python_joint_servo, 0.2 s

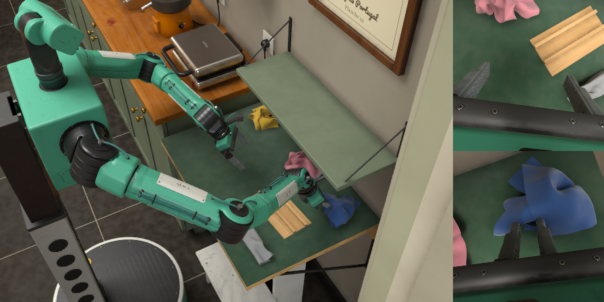R joints 61 41 -87 67 44 -42 55, 775 -366 43, 56 -8 -82, -14 -99 0, 24. L joints 60 13 -84 97 34 -68 52, 584 -112 150, 47 -33 -82, -57 -82 1, 110. Torso joints 760. Base. Camera 25 -1251 1504, 28 63 -72, 89 -45 -5
right.servo_j([1.062, 0.707, -1.513, 1.169, 0.774, -0.736, 0.967])
right.gripper.move(0.024)
left.servo_j([1.039, 0.230, -1.469, 1.688, 0.587, -1.188, 0.902])
left.gripper.move(0.110)
torso.move(0.760)
base.move(0.000, 0.000, 0.000)

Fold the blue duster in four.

right.servo_j([1.038, 0.691, -1.497, 1.172, 0.690, -0.762, 1.079])
right.gripper.move(0.023)
